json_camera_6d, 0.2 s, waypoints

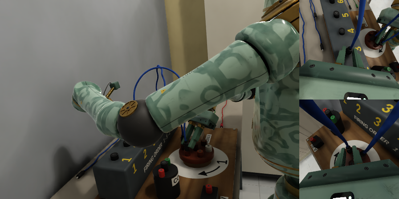R 128 146 762, -45 87 -19, -61 -14 78, 21. L -55 91 799, 62 48 62, 65 13 -75, 21. Base. Camera 1266, -14 -95 -29
{"right": {"position": [0.128, 0.146, 0.762], "rotation": [-0.655, -0.464, -0.596, -0.608, -0.144, 0.781], "gripper": 0.021}, "left": {"position": [-0.055, 0.091, 0.799], "rotation": [0.439, -0.870, 0.226, 0.648, 0.132, -0.750], "gripper": 0.021}, "base": [0.000, 0.000, 0.000]}

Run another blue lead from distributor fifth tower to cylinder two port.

{"right": {"position": [0.136, 0.133, 0.766], "rotation": [-0.655, -0.464, -0.596, -0.607, -0.146, 0.781], "gripper": 0.028}, "left": {"position": [-0.065, 0.085, 0.789], "rotation": [0.438, -0.870, 0.227, 0.649, 0.131, -0.750], "gripper": 0.028}, "base": [0.000, 0.000, 0.000]}
